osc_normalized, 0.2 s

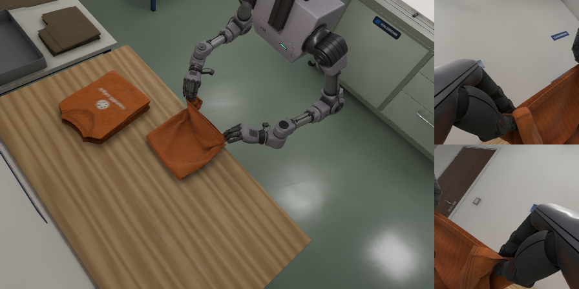R 374 -123 132, 57 56 -60, 48 36 80, 0, tips 15 36 125, 21 49 125, 5 48 126, -11 47 122, -28 48 109. L 375 121 132, 57 -56 -60, -47 37 -80, 0, tips 15 -37 125, 21 -51 126, 5 -51 125, -11 -47 121, -28 -48 109. Base. Camera 1114 595 1362, -45 -31 -84, -74 65 16

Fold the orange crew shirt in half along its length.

[-0.030, 0.000, -0.071, 0.011, -0.029, -0.015, 1.00, 0.000, 0.000, 0.000, 0.000, 0.000, 0.000, 0.000, 0.000, 0.000, 0.000, 0.000, 0.000, 0.000, 0.000, 0.000, -0.032, 0.003, -0.077, -0.017, -0.020, 0.013, 1.00, 0.000, 0.000, 0.000, 0.000, 0.000, 0.000, 0.000, 0.000, 0.000, 0.000, 0.000, 0.000, 0.000, 0.000, 0.000, 0.000, 0.000, 0.000]
